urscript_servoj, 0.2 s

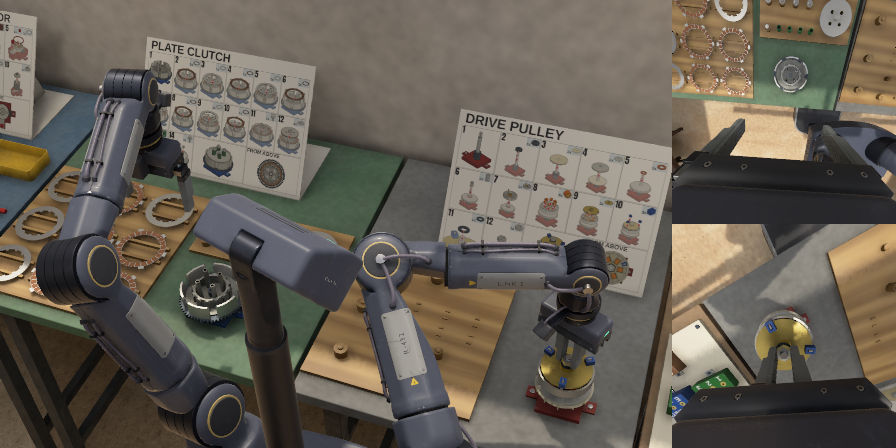R joints -43 73 -118 106 58 91 129, 389 -328 128, 0 0 -100, 37 93 0, 18. L joints -15 -5 -21 75 -23 107 -13, 323 391 356, 0 0 -100, 0 -100 0, 110. Torso joints 475. Base. Camera -654 -397 1432, 65 30 -70, 37 -93 -6
servoj([-0.7494, 1.2657, -2.0509, 1.8492, 1.0160, 1.5828, 2.2484]) # right
rq_move(213) # right
servoj([-0.2635, -0.0929, -0.3592, 1.3049, -0.3993, 1.8658, -0.2234]) # left
rq_move(0) # left
set_torso([0.475])
set_base([0.000, 0.000, 0.0000])

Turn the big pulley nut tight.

servoj([-0.7496, 1.2665, -2.0505, 1.8499, 1.0155, 1.5820, 2.2474]) # right
rq_move(178) # right
set_base([0.000, 0.000, -0.0001])
